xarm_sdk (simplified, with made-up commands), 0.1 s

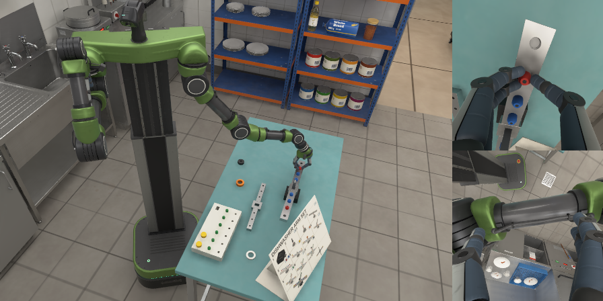R 253 -201 1659, 0 0 -100, 100 0 0, 126, tips 0 -75 146, 12 74 147, -12 74 147. L 88 834 946, -2 -1 -100, 34 94 -2, 9, tips 0 12 144, 12 -12 147, -12 -16 146. Base. Camera 1488 93 2451, -72 15 -68, 17 98 3
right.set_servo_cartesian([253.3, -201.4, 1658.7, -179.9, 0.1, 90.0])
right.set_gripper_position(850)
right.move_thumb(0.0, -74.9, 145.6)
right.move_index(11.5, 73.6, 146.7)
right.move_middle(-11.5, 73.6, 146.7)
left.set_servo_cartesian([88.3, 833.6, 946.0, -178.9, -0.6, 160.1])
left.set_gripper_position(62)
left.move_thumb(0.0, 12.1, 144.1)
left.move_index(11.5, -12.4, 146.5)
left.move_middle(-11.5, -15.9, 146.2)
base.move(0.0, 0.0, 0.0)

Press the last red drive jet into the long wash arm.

right.set_servo_cartesian([253.2, -201.1, 1658.6, -179.9, 0.1, 90.0])
left.set_servo_cartesian([88.0, 833.9, 947.0, -178.9, -0.6, 160.1])
left.set_gripper_position(69)
left.move_thumb(0.0, 13.1, 144.1)
left.move_index(11.5, -14.4, 146.5)
left.move_middle(-11.5, -16.9, 146.2)
base.move(0.0, 0.3, 0.0)
